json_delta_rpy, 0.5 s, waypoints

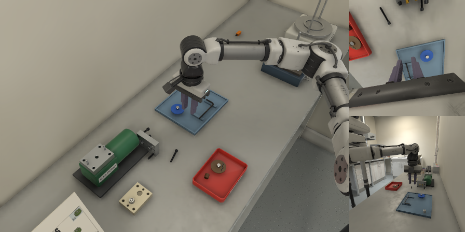R 727 -91 98, -2 1 -100, 100 -7 -2, 24. Base. Camera 379 533 866, 36 -55 -75, -82 -57 3

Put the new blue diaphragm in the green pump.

{"arm": {"position": {"x": 66.2, "y": -34.8, "z": -20.7}, "rotation": {"roll": -0.2, "pitch": -0.4, "yaw": 0.0}}}
